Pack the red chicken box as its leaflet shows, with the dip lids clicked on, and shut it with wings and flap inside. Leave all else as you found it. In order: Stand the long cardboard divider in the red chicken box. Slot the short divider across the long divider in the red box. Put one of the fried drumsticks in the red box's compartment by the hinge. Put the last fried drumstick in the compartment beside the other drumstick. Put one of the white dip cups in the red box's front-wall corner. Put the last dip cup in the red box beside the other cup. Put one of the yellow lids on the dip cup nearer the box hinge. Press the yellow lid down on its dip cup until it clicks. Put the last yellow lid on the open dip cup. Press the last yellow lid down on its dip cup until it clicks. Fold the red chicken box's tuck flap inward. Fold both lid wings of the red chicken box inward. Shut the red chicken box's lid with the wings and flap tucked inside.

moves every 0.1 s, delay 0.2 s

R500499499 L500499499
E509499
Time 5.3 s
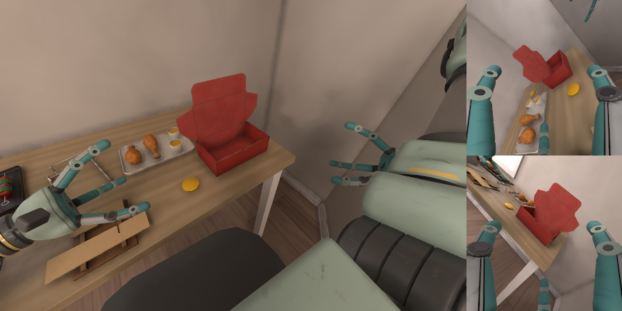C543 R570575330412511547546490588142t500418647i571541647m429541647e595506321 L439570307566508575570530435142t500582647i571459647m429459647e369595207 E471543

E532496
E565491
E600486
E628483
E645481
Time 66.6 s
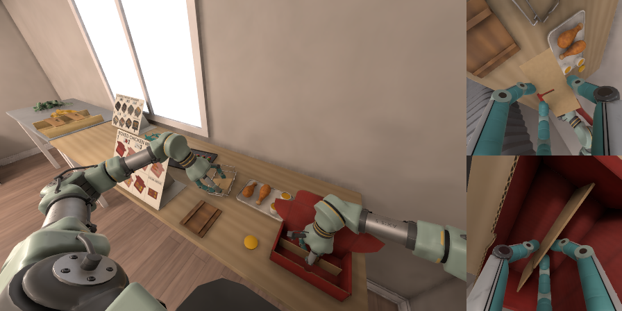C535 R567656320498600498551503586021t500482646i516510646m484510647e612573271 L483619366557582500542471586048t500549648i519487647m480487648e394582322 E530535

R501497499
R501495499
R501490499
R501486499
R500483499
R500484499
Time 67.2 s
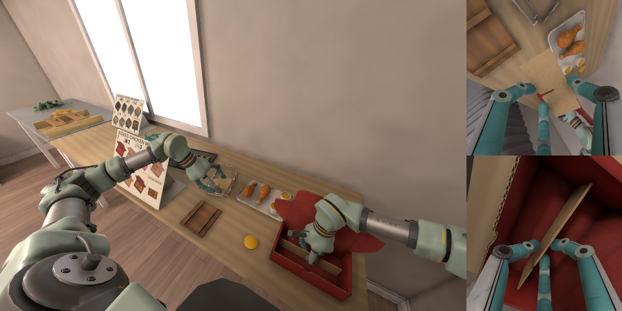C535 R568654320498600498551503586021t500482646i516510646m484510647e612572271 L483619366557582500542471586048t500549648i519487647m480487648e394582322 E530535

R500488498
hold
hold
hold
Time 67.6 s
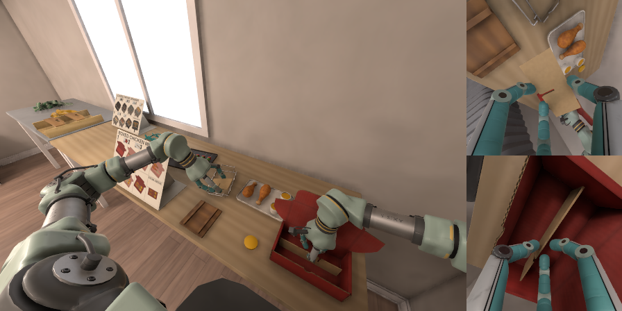C535 R568650320498600498551503586021t500482646i516510646m484510647e613569271 L483619366557582500542471586048t500549648i519487647m480487648e394582322 E530535

hold
R500491499t500495500i504502500m496502500
R500482499
R500467498500501501500e505484497
R500455496500503503500i501501500 L501498497
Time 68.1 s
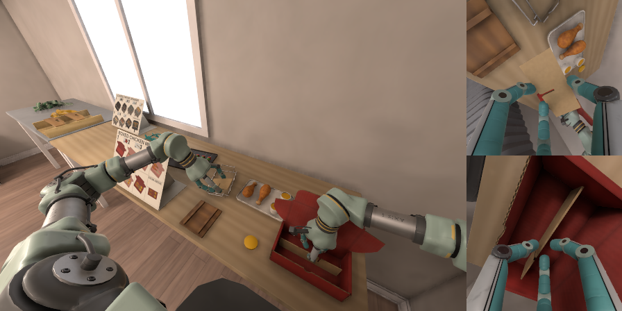C535 R568649320498600498551503586025t500480646i518510646m482510647e613569271 L483619366557582500542471586048t500549648i519487647m480487648e394582322 E530535

R499445492500507506500 L506495494502502500500
R498442488500512511500 L513492490504504500500
R497443482499518516500 L525486482506508500500
R497446478498522521500 L536480475509512501500
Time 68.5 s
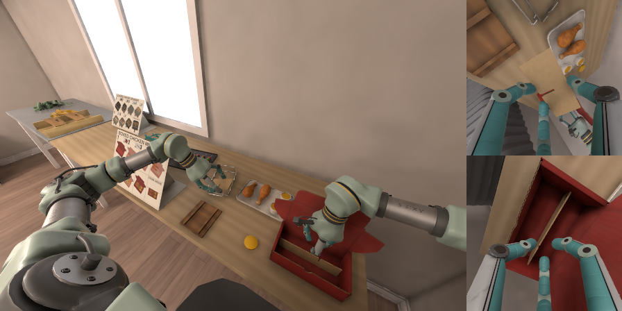C535 R567635319494600498555505584030t500477646i520512646m480512647e615562269 L483619365557582501542470585048t500549648i519487647m480487648e394582322 E530535

R498447477497525524500 L547474468511516501500
R500448479495526526500 L553471464514519501500
R504447485493527527500 L557469462514521501500
R507447491491526527500 L557469461514521501500
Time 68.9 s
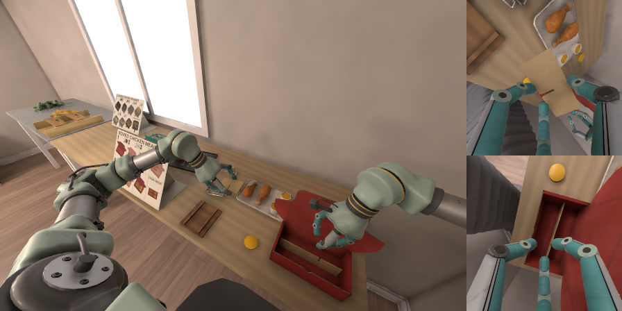C535 R566618313472596500570520568030t500477646i520512646m480512647e624559259 L495613358557582501553462576048t500549648i519487647m480487648e399583326 E530535

R509446498489525527500 L557468461514521502500
R511446503488523527500 L557468461514521501500
R512446507487522527500 L558468461514521501500
R513448508485521527500 L558469461514521501500
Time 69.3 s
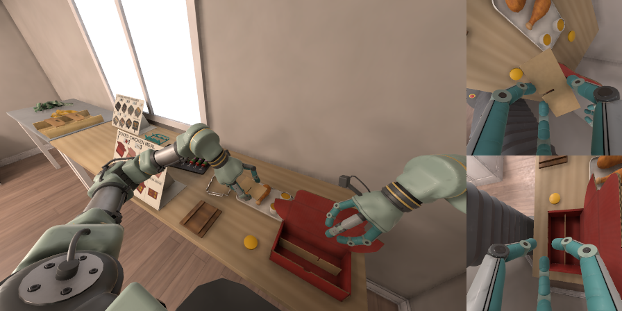C535 R567600311445584503577548543030t500477646i520512646m480512647e630560248 L513604346555583501570453555048t500549648i519487647m480487648e414584337 E530535

R512450509485519526500 L557469460514521501500
R511454509485517525500 L556469461514521501500
R509463508488513520500 L553470462513520501500
R506473505491509515500 L548473466512518501500
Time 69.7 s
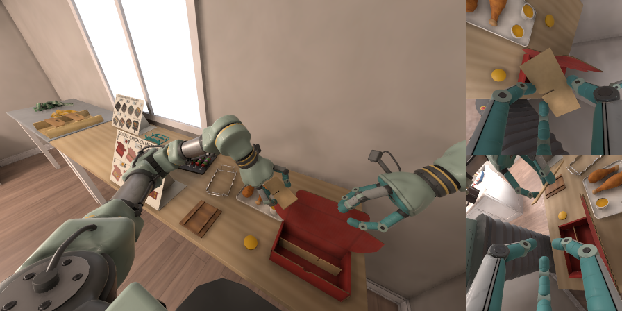C535 R570583314424565506565574516030t500477646i520512646m480512647e632561244 L532594334554584501580448529048t500549648i519487647m480487648e436578346 E530535

L538478473509515501500
R499492501497502504500 L527484481507511500500
R498497500 L514490489
hold
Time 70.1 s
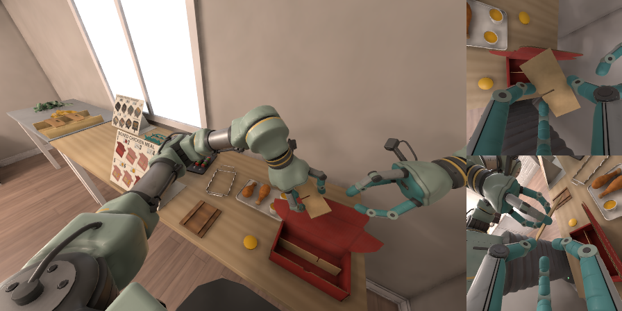C535 R572575316415553508553585502030t500477646i520512646m480512647e632562244 L547586324553585501585447506048t500549648i519487647m480487648e457568350 E530535

L500498498
L499499499500500500500
hold
hold
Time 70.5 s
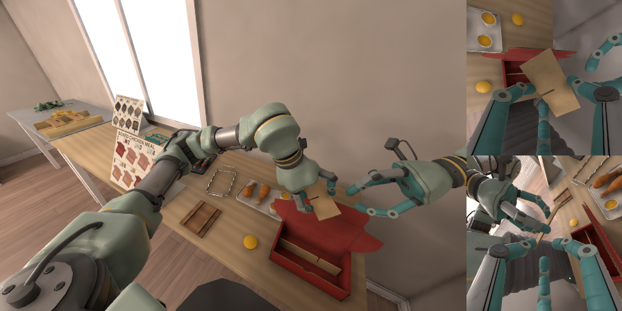C535 R572575316415552508552585500030t500477646i520512646m480512647e632562244 L550584322553584501584447501048t500549648i519487647m480487648e462565350 E530535

hold
hold
R497498499 L497499500
Le499506500
hold
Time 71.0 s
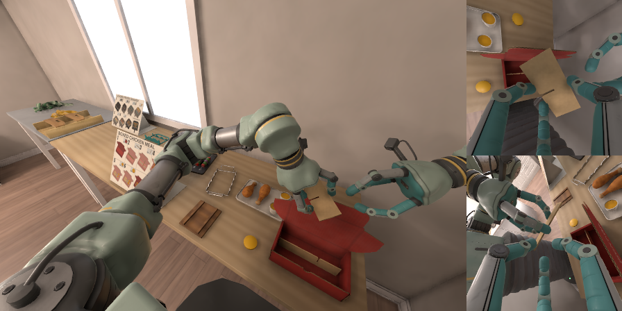C535 R572575316415552508552585501030t500477646i520512646m480512647e632562244 L550584322553585501585447501048t500549648i519487647m480487648e462565350 E530535

hold
hold
hold
hold
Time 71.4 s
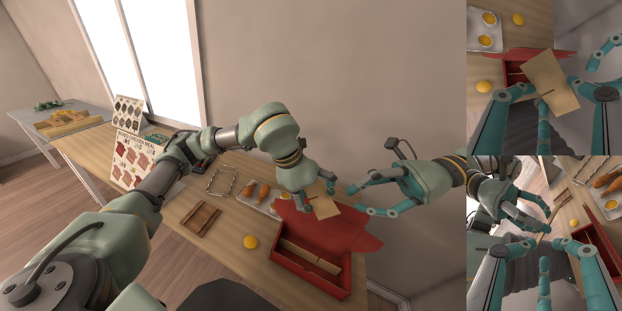C535 R571574316415552508552585501030t500477646i520512646m480512647e632562244 L549584322553585501585447501048t500549648i519487647m480487648e462566350 E530535

R492503500
R485507500
R477512500500500499500
R472514499
R472514499
R476511499
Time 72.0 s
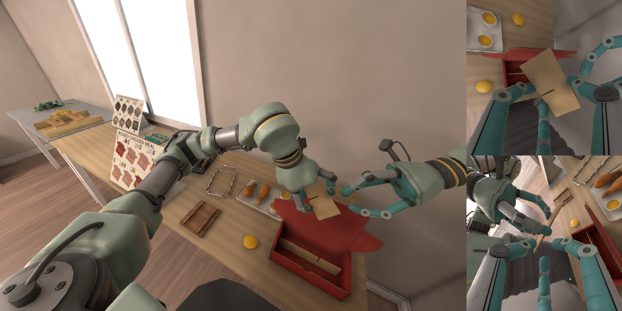C535 R568576316415552508553585501030t500477646i520512646m480512647e631564245 L549584322553585501585447501048t500549648i519487647m480487648e462566350 E530535

R483507499
R488503499
hold
hold
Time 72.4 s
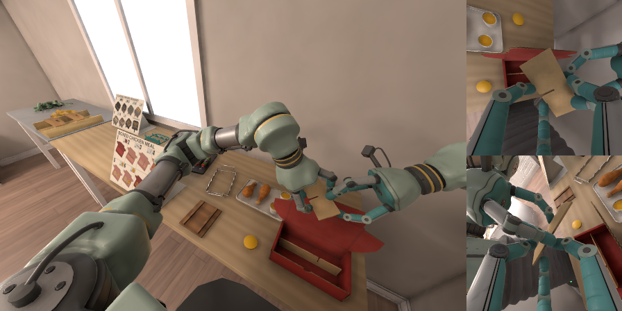C535 R560580316416553508553585500030t500477646i520512646m480512647e630567246 L549584322553585501585447501048t500549648i519487647m480487648e463566350 E530535

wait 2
Rt500504500i496498500m504497500
hold
Rt500504500i496498500m505497500
Rt500504500i496497500m505497500
